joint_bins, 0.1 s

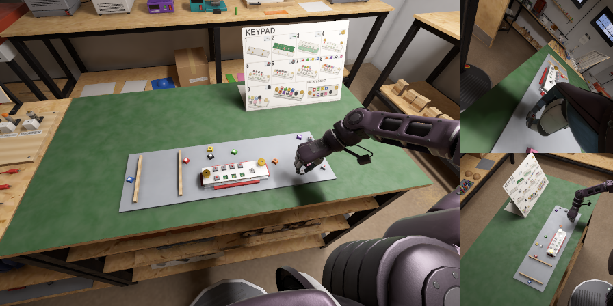R joints 102 90 -131 96 133 -54 -93, 343 -372 40, 1 5 -100, 28 96 5, 3, tips 13 28 104, 13 50 105, 6 36 57, -8 34 51, -18 33 46. Torso joints 723. Base. Head -24 52. Camera 119 -34 558, 57 -25 -78, -40 -92 0

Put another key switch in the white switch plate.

125 130 132 147 101 150 178 0 128 128 128 128 128 128 128 128 128 128 128 128 127 128 127 128 128 128 128 128 128
